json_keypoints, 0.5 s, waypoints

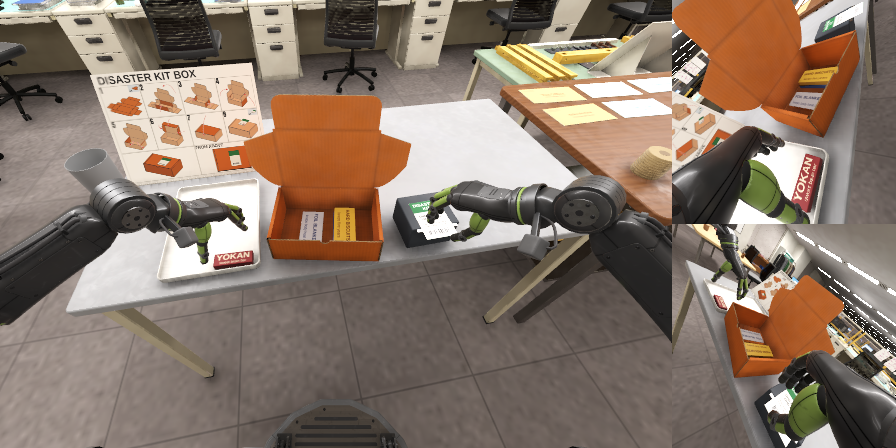R 454 -217 930, 18 19 -97, 66 70 26, 40, tips 16 19 124, 21 74 125, 4 74 125, -12 74 122, -28 77 109. L 467 247 863, 0 0 -100, -84 55 0, 96, tips 15 9 124, 21 -101 126, 4 -103 125, -13 -103 122, -28 -102 104. Base. Head 0 50. Camera 99 0 1363, 64 0 -77, 0 -100 0
{"right": {"points": [432.0, -239.6, 1045.8, 433.8, -238.4, 922.2, 473.4, -196.2, 937.6], "thumb": [15.5, 19.4, 124.3], "index": [21.2, 74.4, 125.3], "middle": [4.4, 74.1, 125.4], "ring": [-12.3, 74.3, 121.8], "little": [-27.5, 76.9, 109.4]}, "left": {"points": [467.1, 246.3, 983.3, 418.3, 278.3, 863.5, 515.1, 214.9, 863.1], "thumb": [14.7, 9.0, 123.9], "index": [21.0, -100.9, 125.8], "middle": [4.0, -102.6, 125.2], "ring": [-12.6, -103.0, 122.0], "little": [-28.2, -102.0, 103.6]}, "base": [0.0, 0.0, 0.000], "head": [0.000, 0.874]}

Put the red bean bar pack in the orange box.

{"right": {"points": [431.8, -239.6, 1045.8, 433.7, -238.3, 922.2, 473.2, -196.2, 937.7], "thumb": [16.1, 19.0, 124.0], "index": [22.1, 74.4, 125.1], "middle": [4.4, 73.5, 125.5], "ring": [-12.2, 73.7, 121.3], "little": [-27.5, 77.0, 109.4]}, "left": {"points": [460.7, 246.3, 976.7, 444.4, 301.1, 856.4, 477.6, 190.4, 857.0], "thumb": [14.7, 9.1, 124.3], "index": [21.0, -102.6, 125.7], "middle": [4.1, -103.2, 125.7], "ring": [-12.6, -103.2, 122.0], "little": [-28.2, -101.8, 104.1]}, "head": [0.002, 0.873]}
